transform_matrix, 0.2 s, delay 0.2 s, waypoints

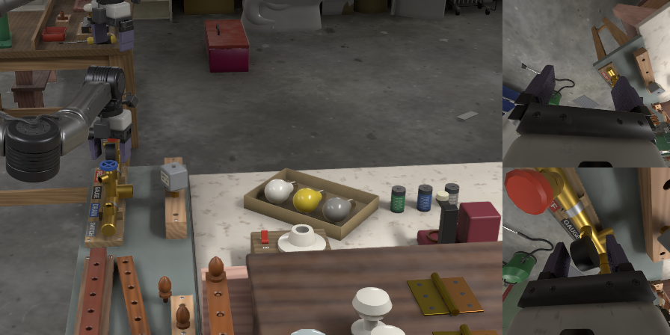R 443 -167 115, 0 0 -100, 94 -33 0, 60. L 445 150 282, 0 -2 -100, 67 -74 2, 94. Base. Camera 588 -1935 927, 9 90 -44, 100 -10 0
right matrix: 0.331 0.944 0.003 0.443 0.944 -0.331 -0.001 -0.167 0.000 0.003 -1.000 0.115; gripper: 0.060
left matrix: 0.744 0.668 -0.002 0.445 0.668 -0.744 -0.025 0.150 -0.018 0.017 -1.000 0.282; gripper: 0.094
base: 0.000 0.000 0.000

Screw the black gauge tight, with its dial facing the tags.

right matrix: -0.168 0.986 0.003 0.444 0.986 0.168 0.001 -0.166 0.000 0.003 -1.000 0.115
left matrix: 0.744 0.668 -0.002 0.446 0.668 -0.744 -0.025 0.151 -0.018 0.017 -1.000 0.282
